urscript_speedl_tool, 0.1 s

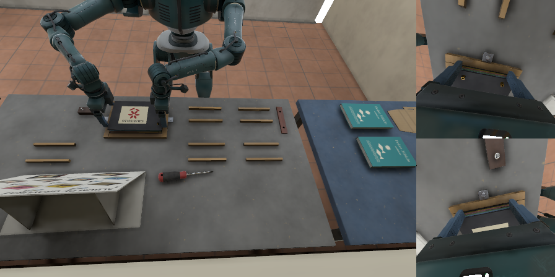R -363 677 513, -1 100 1, -5 -1 100, 100. L -134 679 523, -2 100 -1, 5 -1 -100, 100. Base. Camera 1583, 6 85 52, 100 -7 0

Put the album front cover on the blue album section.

speedl(in_tool([0.000, 0.001, 0.011, 0.00, 0.00, 0.00]), a=5) # right
rq_move(23) # right
speedl(in_tool([0.000, 0.001, 0.006, 0.00, 0.00, 0.00]), a=5) # left
rq_move(23) # left
set_base([0.000, 0.000, 0.00])
